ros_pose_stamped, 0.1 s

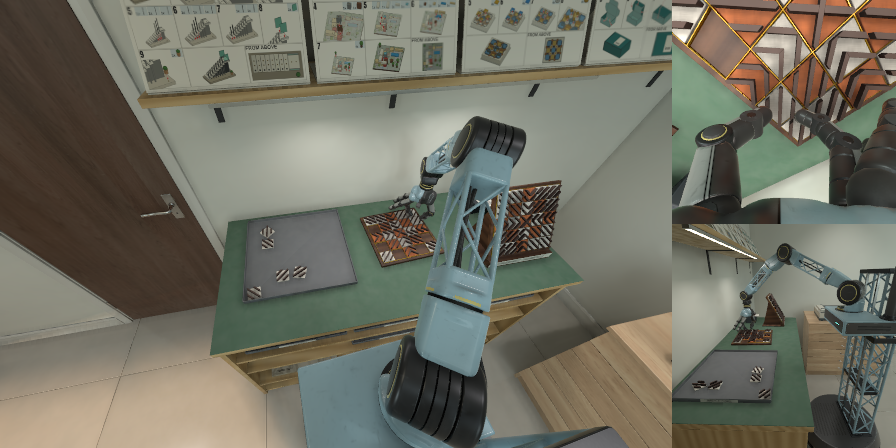R 758 -412 60, 1 -1 -100, 71 71 0, 31, tips 0 -28 176, 30 124 157, 0 26 178, -30 124 158. Base. Head -14 47. Camera 18 183 920, 66 -17 -73, -24 -97 0
pose: {position: {x: 0.7578, y: -0.4123, z: 0.0599}, orientation: {x: 0.382, y: 0.924, z: -0.001, w: 0.007}}
gripper: {position: 0.0310}
thumb: {thumb_x: 0.0000, thumb_y: -0.0282, thumb_z: 0.1759}
index: {index_x: 0.0303, index_y: 0.1242, index_z: 0.1574}
middle: {middle_x: 0.0000, middle_y: 0.0261, middle_z: 0.1778}
ring: {ring_x: -0.0303, ring_y: 0.1236, ring_z: 0.1578}
base: {forward: 0.0000, left: 0.0000, turn_left: 0.000}
head: {pan: -0.247, tilt: 0.821}

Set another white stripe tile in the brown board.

pose: {position: {x: 0.7557, y: -0.4028, z: 0.0814}, orientation: {x: 0.385, y: 0.923, z: -0.001, w: 0.007}}
gripper: {position: 0.0313}
thumb: {thumb_x: 0.0000, thumb_y: -0.0290, thumb_z: 0.1759}
index: {index_x: 0.0303, index_y: 0.1249, index_z: 0.1567}
middle: {middle_x: 0.0000, middle_y: 0.0264, middle_z: 0.1782}
ring: {ring_x: -0.0303, ring_y: 0.1244, ring_z: 0.1571}
